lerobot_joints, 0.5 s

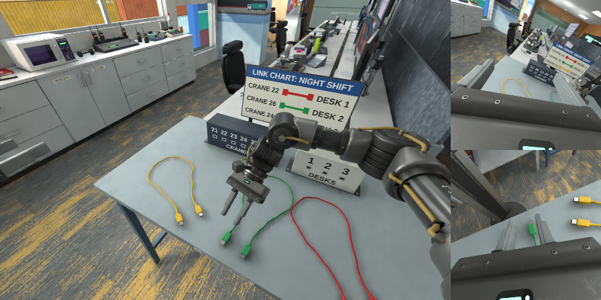R joints 80 26 -86 94 -68 36 -150, 428 -52 964, -52 55 -66, 72 69 0, 35. L joints -11 67 40 143 -41 -14 -71, 467 362 1212, 89 -44 -7, -42 -89 19, 110. Torso joints 747. Base. Camera 135 -8 1453, 76 -7 -64, -10 -100 0
{"right_j1.pos": 80.3, "right_j2.pos": 26.2, "right_j3.pos": -85.8, "right_j4.pos": 94.2, "right_j5.pos": -68.4, "right_j6.pos": 35.6, "right_j7.pos": -150.2, "right_grip.pos": 32, "left_j1.pos": -11.4, "left_j2.pos": 66.7, "left_j3.pos": 40.3, "left_j4.pos": 143.2, "left_j5.pos": -40.7, "left_j6.pos": -13.6, "left_j7.pos": -71.5, "left_grip.pos": 100, "t1.pos": 747.1, "forward.pos": 0.0, "left.pos": 0.0, "turn_left.pos": 0.0}

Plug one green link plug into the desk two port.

{"right_j1.pos": 82.5, "right_j2.pos": 20.1, "right_j3.pos": -96.7, "right_j4.pos": 84.3, "right_j5.pos": -67.4, "right_j6.pos": 38.1, "right_j7.pos": -162.0, "right_grip.pos": 29, "left_j1.pos": -11.4, "left_j2.pos": 66.7, "left_j3.pos": 40.3, "left_j4.pos": 143.2, "left_j5.pos": -40.7, "left_j6.pos": -13.5, "left_j7.pos": -71.5, "left_grip.pos": 100, "t1.pos": 747.1, "forward.pos": 0.2, "left.pos": 0.0, "turn_left.pos": 0.0}
